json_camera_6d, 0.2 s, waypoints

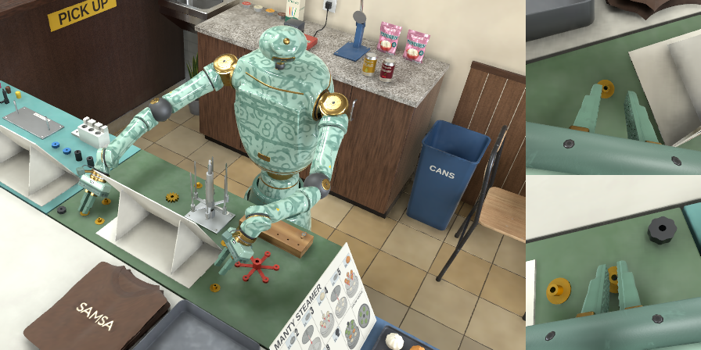R -656 126 1893, -42 91 0, -84 -39 38, 12. L -133 292 1636, -57 76 31, -43 -60 68, 29. Base. Camera 1356, 6 -77 -63
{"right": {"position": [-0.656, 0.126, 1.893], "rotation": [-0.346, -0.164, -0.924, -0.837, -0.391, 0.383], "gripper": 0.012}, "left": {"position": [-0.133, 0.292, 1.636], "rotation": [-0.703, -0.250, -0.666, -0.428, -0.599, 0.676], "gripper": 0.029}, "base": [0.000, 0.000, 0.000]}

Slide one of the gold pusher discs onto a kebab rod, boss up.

{"right": {"position": [-0.656, 0.126, 1.893], "rotation": [-0.345, -0.166, -0.924, -0.836, -0.392, 0.383], "gripper": 0.000}, "left": {"position": [-0.145, 0.329, 1.649], "rotation": [-0.666, -0.277, -0.692, -0.451, -0.589, 0.670], "gripper": 0.029}, "base": [0.000, 0.000, 0.000]}
